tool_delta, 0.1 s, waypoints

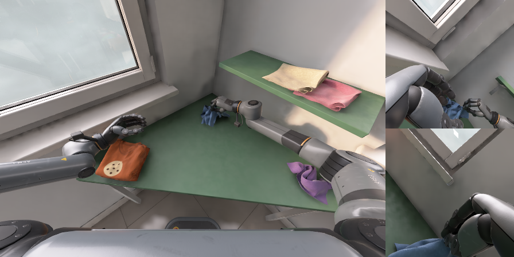R 121 503 557, -35 82 44, -73 -54 42, 0, tips 15 45 120, 24 51 123, 6 54 124, -13 49 121. L -209 391 341, 99 9 11, 11 0 -99, 35, tips 17 -21 123, 26 -72 125, 6 -72 125, -15 -72 121. Base. Head 0 50. Camera 1398, 0 77 64, 100 0 0

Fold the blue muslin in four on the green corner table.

R532527465498502503500t504517492i499488494m500492497r500500500 L500500500t500500500i500499500m500500500r500500500 B500500500 E502500
